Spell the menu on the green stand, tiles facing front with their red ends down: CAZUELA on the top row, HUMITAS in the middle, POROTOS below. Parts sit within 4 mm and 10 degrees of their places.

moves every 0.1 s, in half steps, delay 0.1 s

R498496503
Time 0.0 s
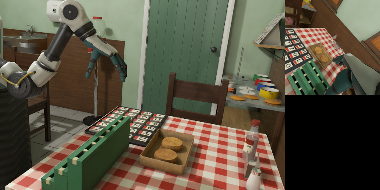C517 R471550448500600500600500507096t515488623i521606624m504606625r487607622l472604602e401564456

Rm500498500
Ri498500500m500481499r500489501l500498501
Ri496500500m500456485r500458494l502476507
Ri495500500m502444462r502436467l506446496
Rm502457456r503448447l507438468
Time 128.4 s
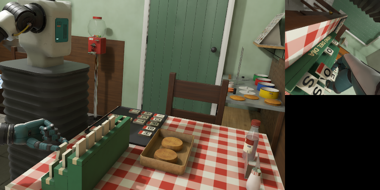C517 R444600416595510471529507596019t515522624i515567625m507545563r490543556l478542551e338563456

hold
R500496503
hold
R500498503
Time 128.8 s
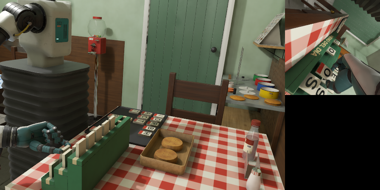C517 R445601416595511471529507596019t515522624i515567625m507545563r490543556l478542551e339564456

R503506502502500501500
R505514504500500503500
R512514504500500503500
R515508507500500500500
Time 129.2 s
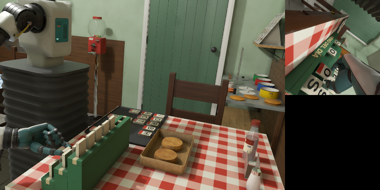C517 R445603416595512471528507596019t515522624i515567625m507545563r490543556l478542551e341566457

R508506503503502490500
R493506502506502482500t500518496
R479502504505502484500
R471498508503500492500
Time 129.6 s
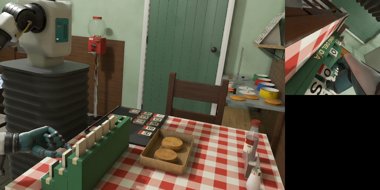C517 R445604417595505470530501595019t514522624i515567625m507545563r490543556l478542551e343569460

R474500508
R484502505
R496510502
R503516500
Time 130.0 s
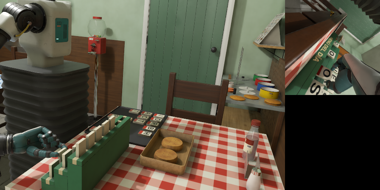C517 R441606417595504471529500596019t514522624i515567625m507545563r490543556l478542551e340568460

R504512501
Rt503518496
hold
hold
Rt501509498i501492498
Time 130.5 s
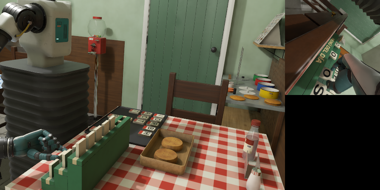C517 R442607417595504470530500596020t514522624i515567625m507545563r490543556l478542551e342570461

R499496502t499500500i500500501
R494492505t500498500i500502500
R487486507t500496500i500504500
R477476510t500492500i500509499m500499503r500499502l500499501
R472468514t501495500m500499507r500497503l501498505
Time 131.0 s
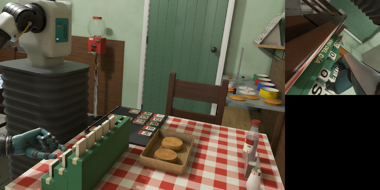C517 R439605418595504470530500596026t514518624i515572625m507545563r490543556l478541551e338567460

R484466521500498503500i500506500m500498507r500499505l500499504
R502470530504494508500m499499507r500499503l501498504
R531470542507490513500t501501500m499500505r500501505l501499504
R552468553511488521500r500499505l501499504
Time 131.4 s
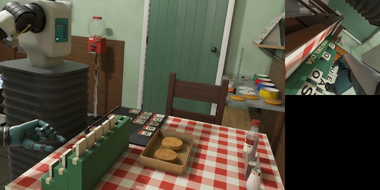C517 R439600423596510474526499596031t515515624i515578625m506543572r490541561l479539556e332560457

R572464564513486525500r500499505l500501503
R579464571514486528500m500500501l500500502
R578466573514488528500
R572464571511490529500
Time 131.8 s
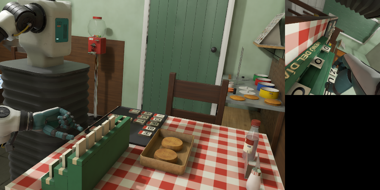C517 R453595437595528483519495598030t515516624i515578625m506543574r490540566l479539559e337562455

R567464570511490529500
R564464570511492529500
R566466572511494529500
R569468574509494530500
